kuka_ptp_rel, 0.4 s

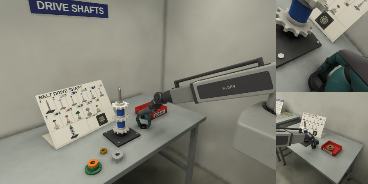R joints -10 66 111 19 -32 -30, 675 154 15, 0 -1 -100, 89 45 -1, 42, tips 15 16 122, 24 73 123, 6 73 123, -8 31 77, -18 32 69. Torso joints 693. Base. Camera -82 680 560, 79 -51 -33, -55 -84 -1

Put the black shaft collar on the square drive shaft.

PTP_REL {A1 -0.15, A2 4.11, A3 -16.2, A4 -1.99, A5 -3.86, A6 2.48}
GRIP(26.1)
SET_thumb({thumb_x 1.1, thumb_y 6.8, thumb_z -2.4})
SET_index({index_x -0.7, index_y -6.4, index_z -1.2})
SET_middle({middle_x -0.9, middle_y -4.9, middle_z -2.1})
SET_ring({ring_x 0.1, ring_y -0.7, ring_z -2.6})
SET_little({little_x 0.8, little_y -0.1, little_z -4.0})
